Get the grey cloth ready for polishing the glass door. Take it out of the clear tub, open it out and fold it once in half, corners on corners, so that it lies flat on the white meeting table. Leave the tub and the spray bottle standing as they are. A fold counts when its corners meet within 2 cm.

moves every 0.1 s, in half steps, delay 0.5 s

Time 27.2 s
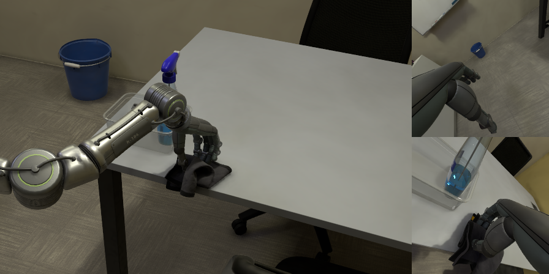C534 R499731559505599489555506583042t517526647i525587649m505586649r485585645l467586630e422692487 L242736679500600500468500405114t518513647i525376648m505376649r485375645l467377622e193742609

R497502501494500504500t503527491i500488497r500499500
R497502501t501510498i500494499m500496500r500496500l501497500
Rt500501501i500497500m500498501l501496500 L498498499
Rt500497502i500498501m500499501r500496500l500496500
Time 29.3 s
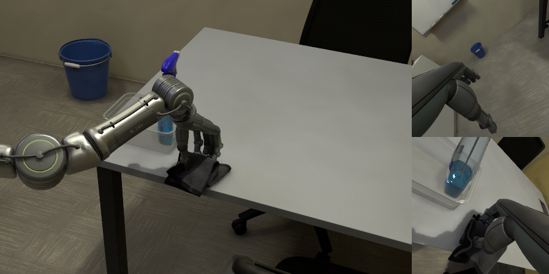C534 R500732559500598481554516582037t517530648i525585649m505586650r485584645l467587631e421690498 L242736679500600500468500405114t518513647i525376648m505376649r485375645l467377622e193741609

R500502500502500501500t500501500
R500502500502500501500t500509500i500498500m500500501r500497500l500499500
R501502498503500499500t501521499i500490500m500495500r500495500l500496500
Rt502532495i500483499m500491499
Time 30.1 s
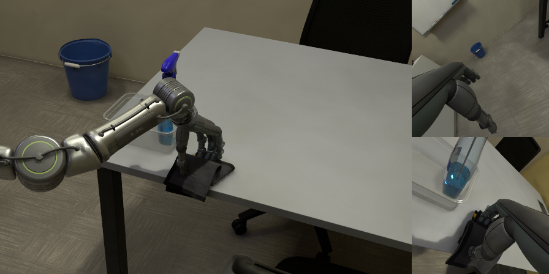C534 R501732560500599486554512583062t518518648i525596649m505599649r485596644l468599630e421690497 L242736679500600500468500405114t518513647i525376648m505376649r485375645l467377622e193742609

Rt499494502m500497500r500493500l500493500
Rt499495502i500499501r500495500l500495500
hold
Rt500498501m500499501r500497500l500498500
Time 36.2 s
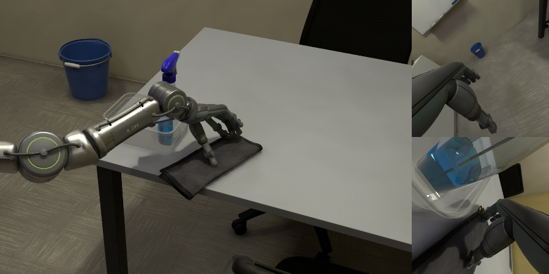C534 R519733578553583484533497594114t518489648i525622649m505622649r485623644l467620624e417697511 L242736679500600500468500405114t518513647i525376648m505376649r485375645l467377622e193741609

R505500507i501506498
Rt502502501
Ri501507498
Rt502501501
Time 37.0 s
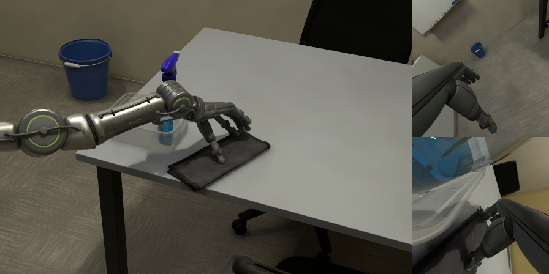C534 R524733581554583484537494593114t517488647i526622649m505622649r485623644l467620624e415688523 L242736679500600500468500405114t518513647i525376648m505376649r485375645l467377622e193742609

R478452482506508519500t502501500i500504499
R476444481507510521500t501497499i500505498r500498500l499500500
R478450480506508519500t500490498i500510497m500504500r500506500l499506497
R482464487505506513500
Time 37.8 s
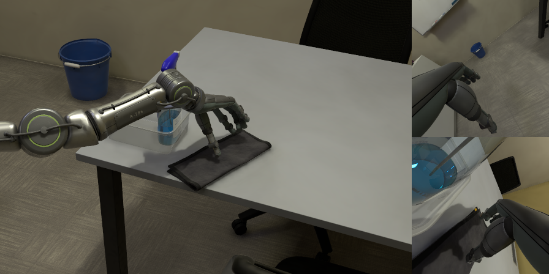C534 R521726579543589485542495591100t518497649i524612652m505618649r485616644l467614627e417686519 L242736679500600500468500405114t518513647i525376648m505376649r485375645l467377622e193741609

hold
Ri499506498m500490500r500498501
Rt500499500i497507498m500460490r500477499l501488505
Rt500498499i495507497m501437463r502436477l505454504
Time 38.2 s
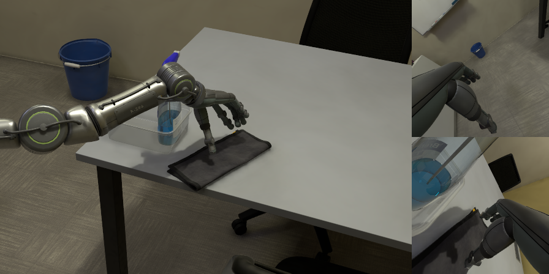C534 R519723578539591486544496590112t518490648i524616651m505622649r485622644l467619624e417683518 L242736679500600500468500405114t518513647i525376648m505376649r485375645l467377622e193741609

Ri495506498m502446445r503432446l508429478
Rt500499500m502474454r502459440l506444449
Rm501494477r501489465l502476448
Rm501499493r501499490l501498470
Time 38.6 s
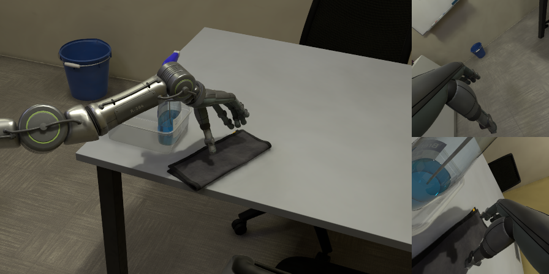C534 R519723578538591485544496590109t518489648i524617650m505615649r485620645l467621624e417683518 L242736679500600500468500405114t518513647i525376648m505376649r485375645l467377622e193741609

Rm500500497r501500497l501501490
Rt500505501i500495501r500501495l501500497
R485494490503502504500t500508501i500491501
R471490481504506509500t500510501i500489501
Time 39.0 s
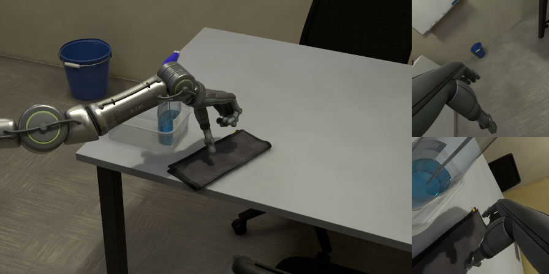C534 R519723578538591485544496590083t518487647i518623648m507552593r487548587l474545590e417683518 L242736679500600500468500405114t518513647i525376648m505376649r485375645l467377622e193742609

R456486467508512515500t500510500i500490500
R444482461513516520500t500510500i500490500
R435480455513518522500t500511500i500490500
R434480454513518524500t500511500i500490500
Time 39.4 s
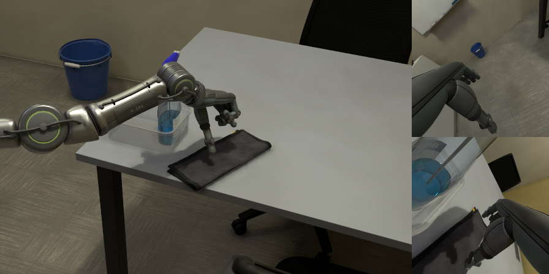C534 R519723578538591486544496590078t518490648i518620649m507552588r488548580l475546572e417683519 L242736679500600500468500405114t518513647i525376648m505376649r485375645l467377622e193742609

R433482451513518527500t500511500i500490500
R435482452513518527500t500510500i500489500
R435482452513518527500t500510500i500489500
R435480455512518526500t500509500i500489500
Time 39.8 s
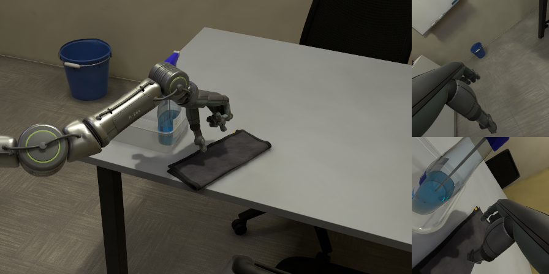C534 R511721573529595488551495586058t518504648i518606649m507552588r488548579l475546571e420689507 L242736679500600500468500405114t518513647i525376648m505376649r485375645l467377622e193741609

R444482461511516523500t500510500i500489500
R453486468509512518500t500510500i499496500
R470490479507508513500t500508500i499495500
Rt500504500i500496500
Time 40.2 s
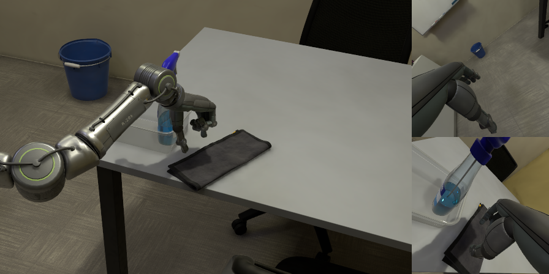C534 R498718564513599494562497579035t518519648i518591649m507552588r488548579l475546571e422689485 L242736679500600500468500405114t518513647i525376648m505376649r485375645l467377622e193741609

Rt500502499
R497496496t501513497i502486497m500500498r500500497l500501498
Rt500501500i500498500m500500501r500500499l500501500
R497496496t500497501i499504501m500500501
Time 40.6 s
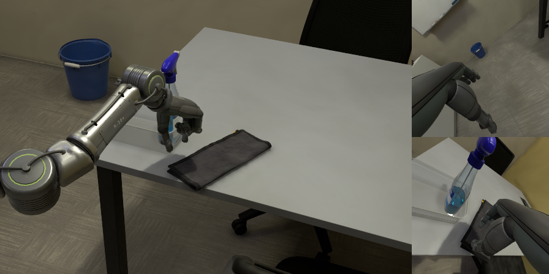C534 R489716559502600499568499574020t518529648i518583649m507552588r488548579l475546571e422685475 L242736679500600500468500405114t518513647i525376648m505376649r485375645l467377622e193741609

R498510499502500496500r500500501l500500501
R499526502504502496500
R499546502505504494500i500501500
R499556502508506493500
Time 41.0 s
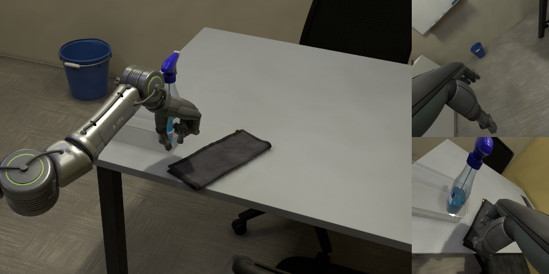C534 R488716559500600500569500573006t518538647i519572648m507552587r488548578l475547570e422683472 L242736679500600500468500405114t518513647i525376648m505376649r485375645l467377622e193741609

R497558501
R497552501
R498542499
R498534499501500498500
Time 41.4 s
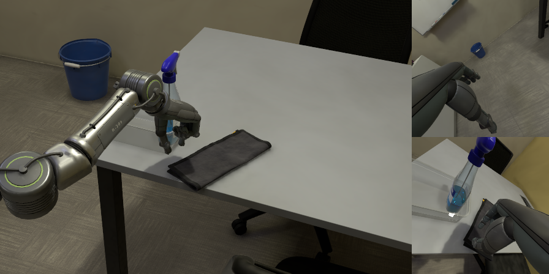C534 R489719559502600502569498572016t518532648i518579650m507552588r488548578l474547571e422684471 L242736679500600500468500405114t518513647i525376648m505376649r485375645l467377622e193741609

R497522496
hold
hold
R498500499
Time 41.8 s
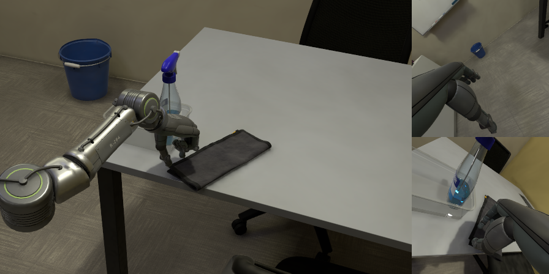C534 R489729560504600504571494571016t518532648i518579650m507552588r488548578l474547571e421689468 L242736679500600500468500405114t518513647i525376648m505376649r485375645l467377622e193741609

hold
Ri499500499
R503500504t500495500i499504499
R507500508t500491500i499509500
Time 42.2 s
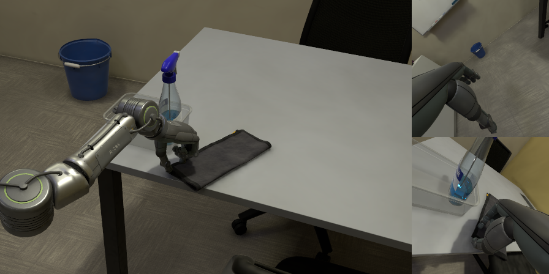C534 R489733559505600505570493571015t518532648i518579650m507552588r488548578l474547571e421692468 L242736679500600500468500405114t518513647i525376648m505376649r485375645l467377622e193741609

R512502512t500486500i499514500
R513502513t500484499i500517499
R508502511t500483499i500516499
Rt500486499i500511499
Rt500490500i500506500
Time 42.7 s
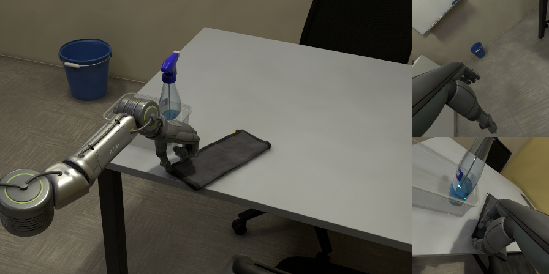C534 R490733560505600505570493571021t518529648i518582649m507552588r488548578l474547571e421693469 L242736679500600500468500405114t518513647i525376648m505376649r485375645l467377622e193742609

Rt501504501i501496501
Rt501522499i502479500m500500497r500500497l501500498
Rt503536495i503466496m500500496
R502502501t502525496i502477497l501500498
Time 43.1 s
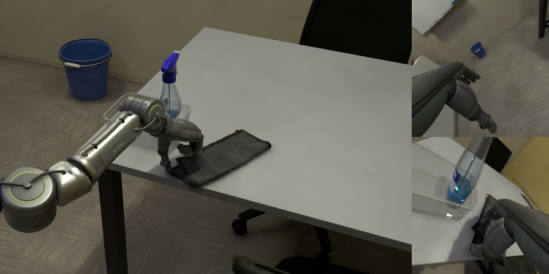C534 R492733562505600505570493571046t518513647i518601648m507552588r488548578l474547571e421695473 L242736679500600500468500405114t518513647i525376648m505376649r485375645l467377622e193742609

R508498506503502499500t500494502i499506502m500500501r500500501l501500500
R510496512t498465505i498532504m500500503r500500502l500500502
R513496515t498462503i498535502r500500503
R510500512t499467499i499528498m500500502
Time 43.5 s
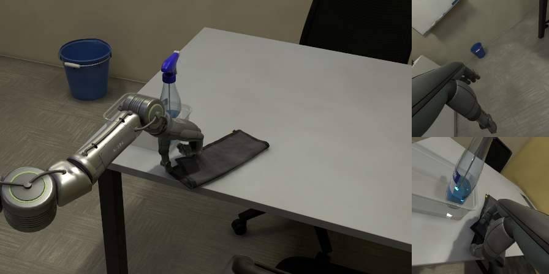C534 R492733562505600504571494571029t518524647i519589648m507552587r488548577l475547570e421695473 L242736679500600500468500405114t518513647i525376648m505376649r485375645l467377622e193742609

Rt500477497i500513498
Rt501484497i500502500
Ri500497501
Rt500496500i500496501
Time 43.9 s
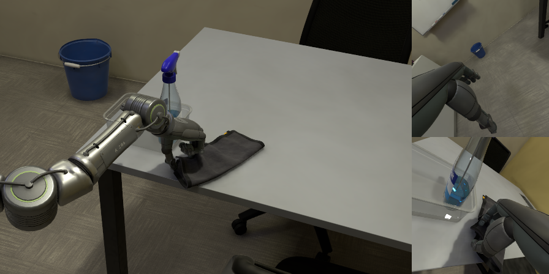C534 R493733564505600506571492570045t518514649i518602650m507552587r488548578l475547571e421696476 L242736679500600500468500405114t518513647i525376648m505376649r485375645l467377622e193741609

hold
Rt500511503i500493501m500500499r500500499l500500499
R496496498t501521503i501485501m500500496r500500496l500500497
R498474499t501531502i501477500l501500497
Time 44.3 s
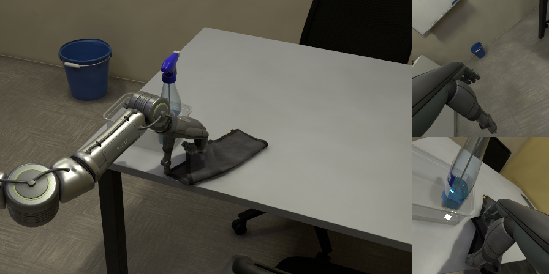C534 R495733565505600505571493570072t518492646i518612649m507552588r488548579l474547571e421696478 L242736679500600500468500405114t518513647i525376648m505376649r485375645l467377622e193742609

R502452501499498497500t501530500i501478499m500500496r500500496l501501497
R513432506491496491500t501519498i501486498m500500496r500500497l501501497
R520428510485494486500t499493499i499510500m500500504r500500502l500500502
R515450510486496488500t499484499i499518500r500501504l500498503
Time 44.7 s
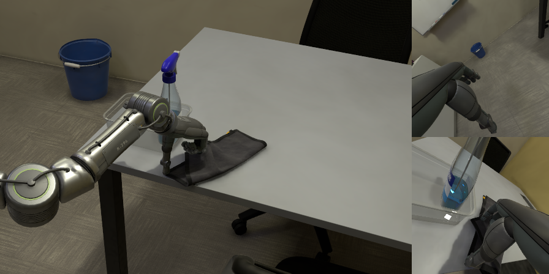C534 R494733565505600505571493570067t518494648i518607650m507552588r488548578l474547570e421696478 L242736679500600500468500405114t518513647i525376648m505376649r485375645l467377622e193741609

Rt499482500i499519500
Rt500486500i500513500r500500502l500500502
Rt500489500i500510500
hold
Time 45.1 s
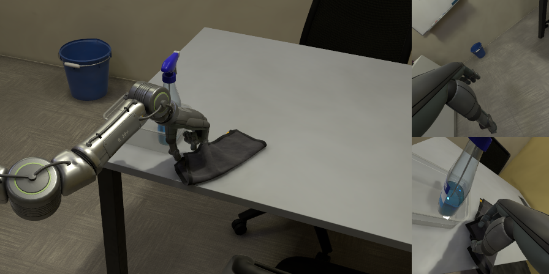C534 R497724566509600501569493572026t519525648i519586649m507552583r488548574l475548567e422692483 L242736679500600500468500405114t518513647i525376648m505376649r485375645l467377622e193741609

R500494500498500499500t500504500i500498500
R514486507489496490500t500510500i500493500
R532476516478494480500t500513500i500490500
R542470523470492474500t500511500i500489500
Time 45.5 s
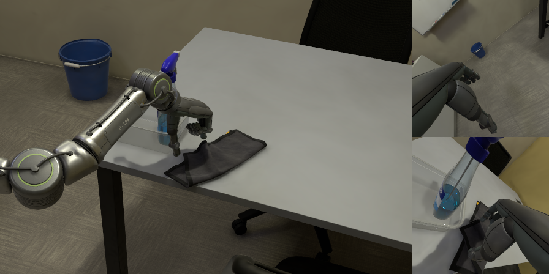C534 R498721566511599497569494572056t518505648i518606649m507552588r488548578l474546570e422691486 L242736679500600500468500405114t518513647i525376648m505376649r485375645l467377622e193742609

R542470523469492473500t500510500i500489500
R535476520473492478500t500510500i500489500
R526482515478494482500t500509500i500489500
R514488507t500509500i500489500
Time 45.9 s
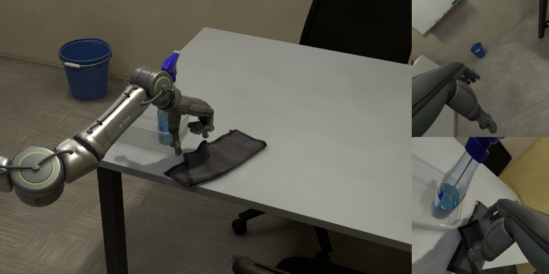C534 R501720567516598492567495574049t518511648i518603649m507552588r488548578l474547571e422691491 L242736679500600500468500405114t518513647i525376648m505376649r485375645l467377622e193741609

Rt500509500i500495500
Rt500503500i499495500
R499496497499500497500t500503500i499496500
Rt500504499i500494499
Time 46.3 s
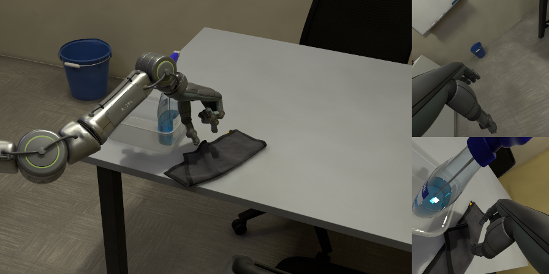C534 R508716570528594478564499577031t518522648i518590649m507552588r488548578l474547571e420690503 L242737679500600500468500405114t518513647i525376648m505376649r485375645l467377622e193742609

Rt501517496i502483495m500500497r500500498l501500498
R496496500502500501500t500501500i500499500m500500501r500500501l501500500
R495500502506502505500t501506499i501494499m500500499r500500499l501500499
R496506504512506512500t500493502i499508502m500500502r500500501l500500501
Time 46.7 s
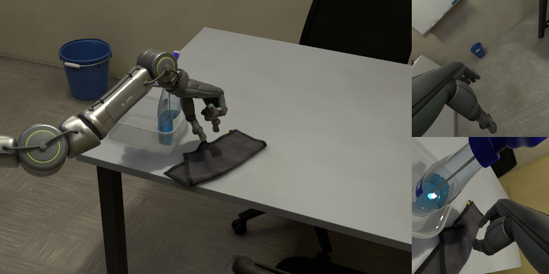C534 R510715571531592474563500578018t518530648i518581650m507552588r488548578l474547571e420689508 L242736679500600500468500405114t518513647i525376648m505376649r485375645l467377622e193742609

R496512509517508520500t500495501
R494516513522510524500
R494518513523512525500
R494520513523512525500
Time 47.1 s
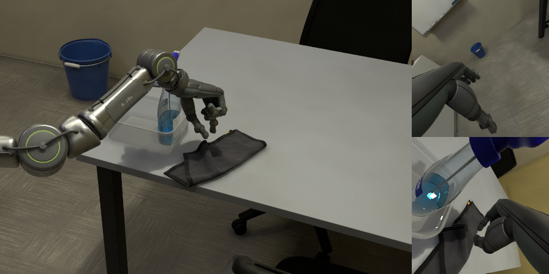C534 R510715571531592475563500578006t518538647i519573648m508552587r488548578l475547570e420690508 L242736679500600500468500405114t518513647i525376648m505376649r485375645l467377622e193742609

R496532509521510521500
R495544506515506514500
R495552502509504509500
R496550498
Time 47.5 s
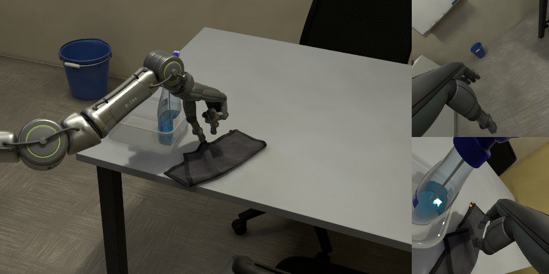C534 R509719573517597485568500574014t518533648i518578649m508552588r488548578l475547571e419686511 L242736679500600500468500405114t518513647i525376648m505376649r485375645l467377622e193742609

R496530498
R496512498
hold
hold
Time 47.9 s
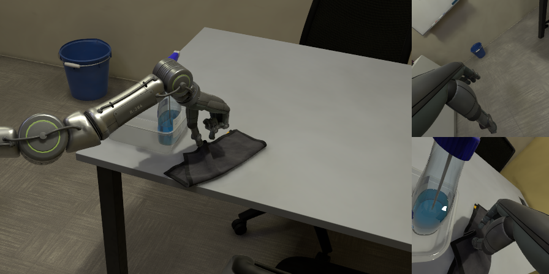C534 R508725575506600494571500571014t518533648i518578649m508552588r488548578l475547571e419685512 L242736679500600500468500405114t518513647i525376648m505376649r485375645l467377622e193742609

hold
Rt500504500i500498500
Rt500505500i500496500
Rt500505500
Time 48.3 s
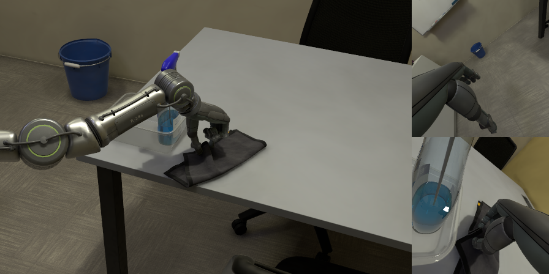C534 R508731576505600495571500570014t518533648i518578649m508552588r488548578l475547571e419689512 L242736679500600500468500405114t518513647i525376648m505376649r485375645l467377622e193741609

Rt500504500i500496500
Rt500504500i500496500
Rt500504500i500496500
Rt500504500i501496500
Rt500504500i501496500
Rt500504500i501496500
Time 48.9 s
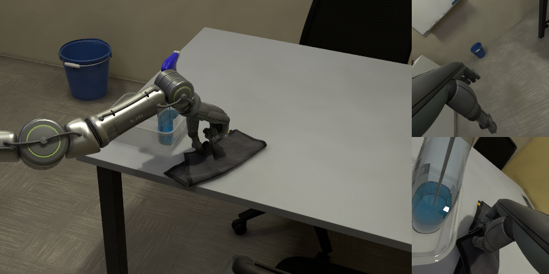C534 R508731576505600495571500570008t518537648i518575649m508552588r488548578l475547571e419689512 L242736679500600500468500405114t518513647i525376648m505376649r485375645l467377622e193742609

Rt500505500i500496500
Rt500505500i500495500
Rt499506500i500495500
Rt500507499i501493499
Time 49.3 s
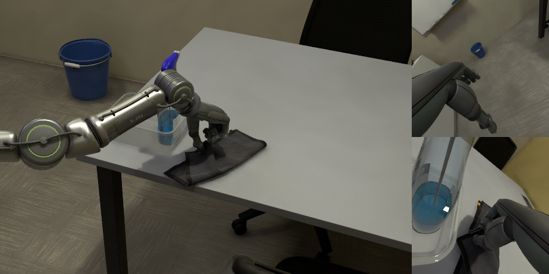C534 R508731576505600495571500570001t518542648i519570649m508552588r488548578l475547571e419689512 L242736679500600500468500405114t518513647i525376648m505376649r485375645l467377622e193742609

Rt500509499i501492499
Rt501513496i502489496
Rt503529489i505473489m500500497r500500497l500500498
Rt505545478i508459478m500500496r500500496l501500497
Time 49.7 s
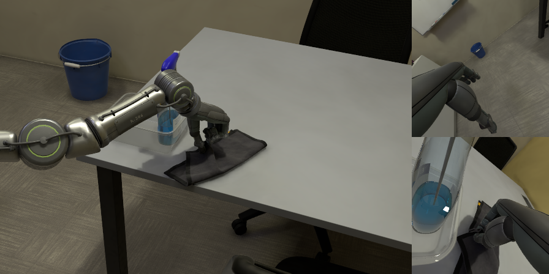C534 R508731576505600495571500570000t518545649i519567650m508552588r488548578l475547571e419689512 L242736679500600500468500405114t518513647i525376648m505376649r485375645l467377622e193742609

Rt505550475i509456475m500500496
Rm500500496r500500497l501501497
Rm500500496r500500497l501501497
Rm500500496r500500497
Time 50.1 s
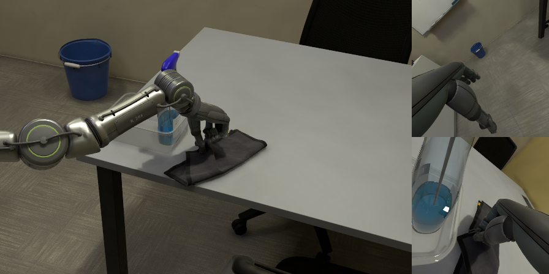C534 R508731576505600495571500570000t518544650i519565650m508552588r488548578l475547571e419689512 L242736679500600500468500405114t518513647i525376648m505376649r485375645l467377622e193742609

Rm500500496r500501497l500500497
Rm500500496r500501497
Rm500500497r500501497l500500497
R496486491m500501497r499501497l500501498
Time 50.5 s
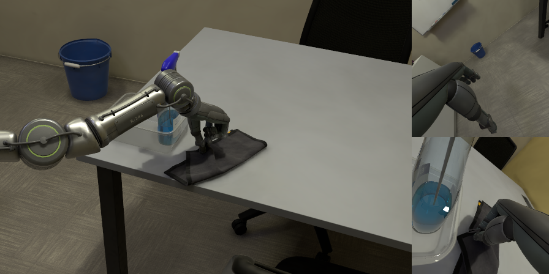C534 R508731576505600495571500570000t518546650i519564650m508552583r488548574l475547567e419689512 L242736679500600500468500405114t518513647i525376648m505376649r485375645l467377622e193742609

R497466479504498502500l500501498
R501444462505498503500m500501498r499501498l500501499
R503424448506498505500r500502499l500501499
R511420436502498501500r500502499
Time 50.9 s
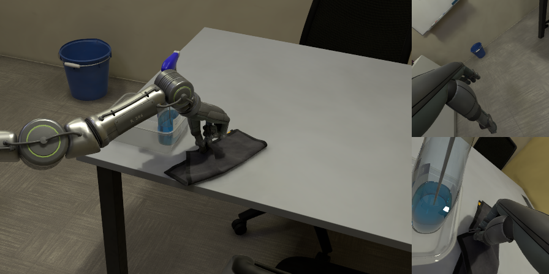C534 R508731576505600495571500570000t518546650i519564650m508552577r489549570l475548563e419689512 L242736679500600500468500405114t518513647i525376648m505376649r485375645l467377622e193742609

R523424427496496496500
R537440420488496488500
R546454416482496482500
R551474420478496476500
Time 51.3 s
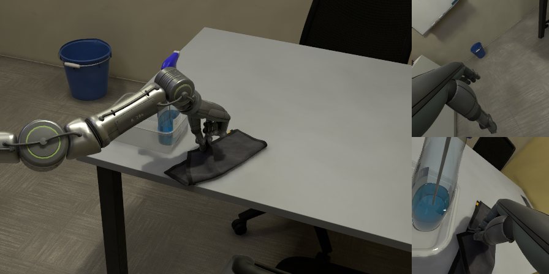C534 R508726573504600496571500571000t518546650i519564650m508553575r488549567l474549561e420687509 L242736679500600500468500405114t518513647i525376648m505376649r485375645l467377622e193742609

R551496429475496474500t505548475
R550518440476496472500
R547530445476496472500
R544542452478496473500
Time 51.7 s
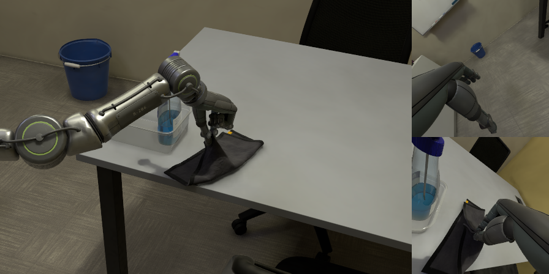C534 R512714561506600495569499572000t518546650i519564650m508553574r488551567l474549561e422680502 L242736679500600500468500405114t518513647i525376648m505376649r485375645l467377622e193741609

R537552456480498477500
R529560465485498481500
R523562471487498485500
R518558478490498488500
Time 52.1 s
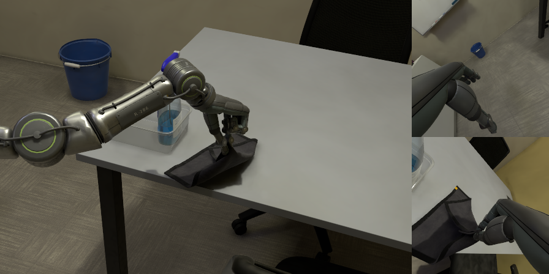C534 R524713546523595480567500574000t518546650i519564650m508553574r488551567l474549561e422679499 L242736679500600500468500405114t518513647i525376648m505376649r485375645l467377622e193742609

R513552482492500489500
R507538486495500493500
R502520492
R498506495
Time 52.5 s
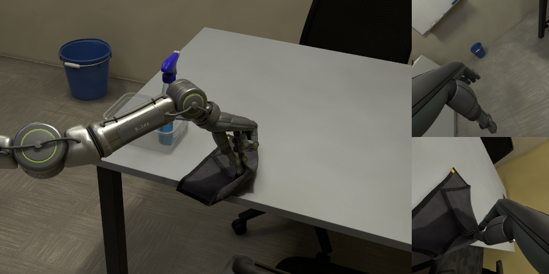C534 R531721539534589470566500575000t518546650i519564650m508553574r488551567l474549561e422683497 L242736679500600500468500405114t518513647i525376648m505376649r485375645l467377622e193741609

hold
hold
hold
hold
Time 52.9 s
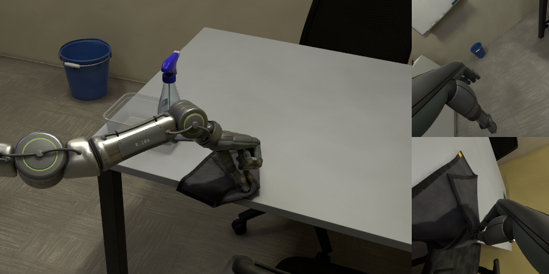C534 R535731535540585466566500575000t518546650i519564650m508553574r488551567l474549561e421689497 L242736679500600500468500405114t518513647i525376648m505376649r485375645l467377622e193741609

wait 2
Rt504544478i508459477m500500501
Rt502521490i504481491m500499505r500500503l500500503
Rt500491498i499512500m500501509r500496506l501497508
Rt499478499i497522499m500499511r500497510l501498506
Rt498475499i495524498m500499509
Rt499482500i497515499m500500503r500500505l500500502
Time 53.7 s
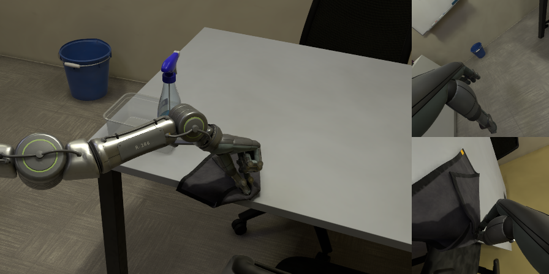C534 R535732535540585466566500575000t518546650i519564650m508553574r488551567l474549561e421689497 L242736679500600500468500405114t518513647i525376648m505376649r485375645l467377622e193742609

Rt499495500i499504500m500500502l500500502
Rt500501500l500500502
Rr500500501l501500502
hold
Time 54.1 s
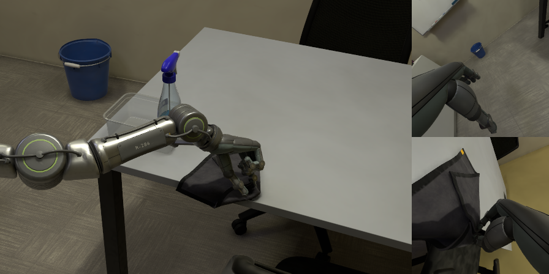C534 R535732535540585465566500575015t518533648i519580650m508553585r488548575l474547567e421689497 L242736679500600500468500405114t518513647i525376648m505376649r485375645l467377622e193742609

Ri500499500l501499501
hold
hold
R491474500t500498500i500502500
